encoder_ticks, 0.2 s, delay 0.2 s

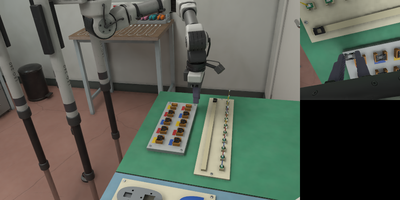R joints -49 97 101 123 90 77 106, 636 -78 851, 1 1 -100, 0 -100 -1, 23. Torso joints 634. Base. Camera 752 -934 1346, -29 82 -50, 95 29 -8
1491,3156,3193,3451,3074,2928,3258,23,634,0,0,2048

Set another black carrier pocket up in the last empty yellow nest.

1482,3153,3198,3588,3107,2930,3127,19,635,0,0,2048
